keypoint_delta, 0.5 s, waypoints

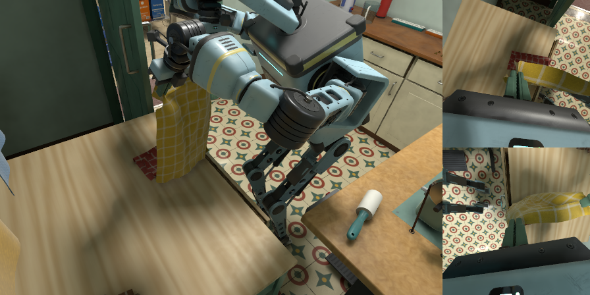R -21 421 850, 0 97 -25, -70 -18 -69, 2. L -151 447 718, -40 87 28, 72 11 69, 3. Base. Camera 974, 3 68 74, 100 -4 0

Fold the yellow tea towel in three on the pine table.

R500500500503501503497499497 L500500500503500503497499497 B500500500
